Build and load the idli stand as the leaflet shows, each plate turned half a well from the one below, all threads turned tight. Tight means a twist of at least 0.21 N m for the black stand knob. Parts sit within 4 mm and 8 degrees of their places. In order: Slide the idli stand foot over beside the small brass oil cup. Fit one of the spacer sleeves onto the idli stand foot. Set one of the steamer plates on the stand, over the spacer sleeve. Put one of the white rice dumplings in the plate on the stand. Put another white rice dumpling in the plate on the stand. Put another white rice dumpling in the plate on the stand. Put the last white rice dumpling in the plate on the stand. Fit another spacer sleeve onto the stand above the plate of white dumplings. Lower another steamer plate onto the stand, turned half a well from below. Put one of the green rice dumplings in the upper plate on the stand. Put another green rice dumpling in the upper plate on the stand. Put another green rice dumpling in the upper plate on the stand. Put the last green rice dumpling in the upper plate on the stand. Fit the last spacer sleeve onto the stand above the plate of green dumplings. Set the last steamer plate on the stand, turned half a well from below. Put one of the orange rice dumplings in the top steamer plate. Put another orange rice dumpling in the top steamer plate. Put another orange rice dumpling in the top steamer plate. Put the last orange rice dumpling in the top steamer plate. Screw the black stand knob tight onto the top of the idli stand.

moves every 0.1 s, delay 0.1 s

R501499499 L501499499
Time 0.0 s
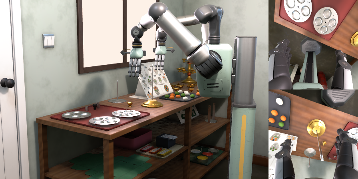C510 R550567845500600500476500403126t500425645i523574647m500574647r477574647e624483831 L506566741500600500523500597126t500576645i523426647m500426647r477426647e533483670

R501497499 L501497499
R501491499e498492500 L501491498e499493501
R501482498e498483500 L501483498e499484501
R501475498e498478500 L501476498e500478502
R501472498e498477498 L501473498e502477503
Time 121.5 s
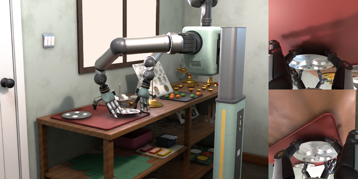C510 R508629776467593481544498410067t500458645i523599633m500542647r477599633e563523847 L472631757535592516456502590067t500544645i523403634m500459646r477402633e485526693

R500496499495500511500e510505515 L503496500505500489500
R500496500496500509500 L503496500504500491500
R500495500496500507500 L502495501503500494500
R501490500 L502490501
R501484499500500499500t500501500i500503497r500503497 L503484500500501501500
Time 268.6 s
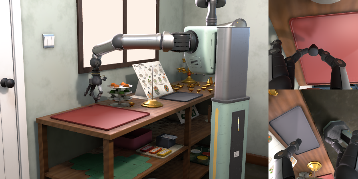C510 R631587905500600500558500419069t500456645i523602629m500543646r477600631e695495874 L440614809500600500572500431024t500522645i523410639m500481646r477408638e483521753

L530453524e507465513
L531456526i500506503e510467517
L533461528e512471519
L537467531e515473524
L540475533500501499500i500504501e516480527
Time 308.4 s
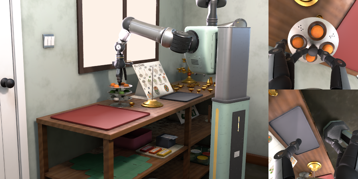C510 R632587905500600500558500419069t500456645i523602629m500543646r477600631e695495875 L477592843500600500467500406023t500521643i523421645m500480645r477422645e496497774

L500507498500557500500e500506503
L500507498500556500500e500506503
L500507498500556500500e500505502
L500507498500556500500e500506503
L500507498500552500500e501504503
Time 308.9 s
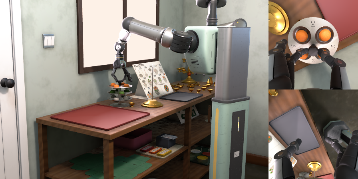C510 R632587905500600500558500419069t500456645i523602629m500543646r477600631e695495875 L477592843500600500402500480023t500521643i523422645m500480645r477422645e496496774

L500507498500546500500e500505502
L500507498500538500500e500505502
L500507498500532500500e501503503
L500507498500529500500e500505502
L500507498500529500500e500506503
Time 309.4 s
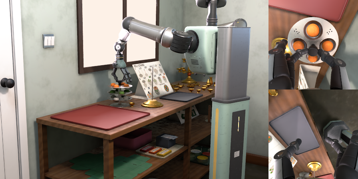C510 R632587905500600500558500419069t500456645i523602629m500543646r477600631e695495875 L477592843500600500414500551023t500521643i523422645m500480645r477422645e496496774

L500507498500529500500
L500507498500528500500e501504504
L500507498500528500500e500505503
L500507498500528500500e500505503
L500507498500528500500e500507504
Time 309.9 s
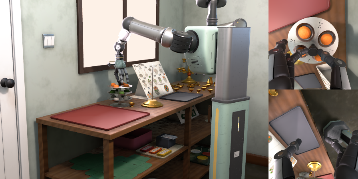C510 R632587905500600500558500419069t500456645i523602629m500543646r477600631e695495875 L477592843500600500451500587023t500521643i523422645m500480645r477422645e496496774

L500507498500529500500e500506503
L500507497500529500500
L500507497500528500500e500504502
L500507498500529500500e500506503
L500507497500529500500e500504502
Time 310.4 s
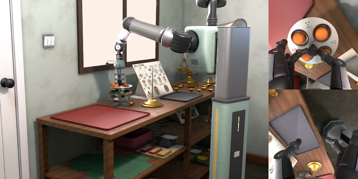C510 R632587905500600500558500419069t500456645i523602629m500543646r477600631e695495875 L477592843500600500499500600023t500521643i523422645m500480645r477422645e497496774

L500507497500529500500e499507502
L500507497500529500500
L500507497500523500500
L500507497500512500500
hold
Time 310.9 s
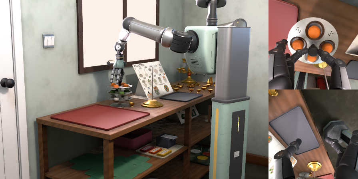C510 R632587905500600500558500419069t500456645i523602629m500543646r477600631e695495875 L477592843500600500542500591023t500521643i523422645m500480645r477422645e497496774

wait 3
L500503497t500486495m500523491
L500499497t500501500m500501500
Lm500499500
L500499498
Lt500500499
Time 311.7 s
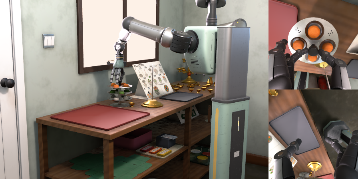C510 R631587905500600500558500419069t500456645i523602629m500543646r477600631e695495875 L477592843500600500544500590027t500523644i523422645m500479646r477422645e497496774

L500497497m500499500
L500486497t500504500i500498499m500495500r500498499
L498475493t500509501i500487493m500491501r500487493
L491475478t500511501i500485491m500491501r500484491
L483482460t500508501i500485491r500484490
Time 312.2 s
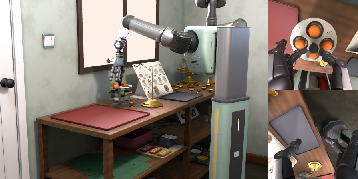C510 R631587905500600500558500419069t500456645i523602629m500543646r477600631e695495874 L476587842500600500544500590035t500527644i523418643m500474646r477418643e497493772

L477491448i500488491m500496500r500488491
L475497443i500491493r500491493
L474500442r500494495
L477500446i500497498
L482500456i500496496
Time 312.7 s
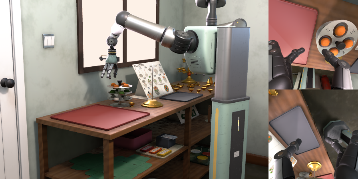C510 R631587905500600500558500419069t500456645i523602629m500543646r477600631e695495874 L464582816500600500544500590049t500534645i523402633m500467647r477399631e488489748

L487499467r500499499
L493499482
hold
hold
hold
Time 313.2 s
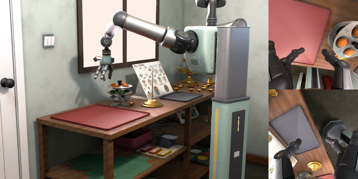C510 R631587905500600500558500419069t500456645i523602629m500543646r477600631e695495875 L458582801500600500544500590050t500534645i523398629m500467647r477398629e486490735

hold
hold
hold
hold
hold
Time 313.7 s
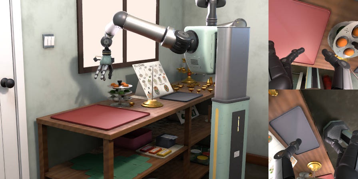C510 R631587905500600500558500419069t500456645i523602629m500543646r477600631e695495875 L458582801500600500544500590050t500534645i523398629m500467647r477398629e486490735

hold
hold
hold
hold
hold
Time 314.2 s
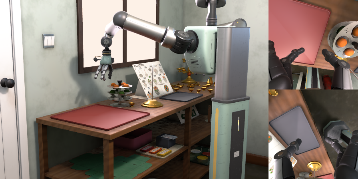C510 R631587905500600500558500419069t500456645i523602629m500543646r477600631e695495875 L458582802500600500544500590050t500534645i523398629m500467647r477398629e486490735

done
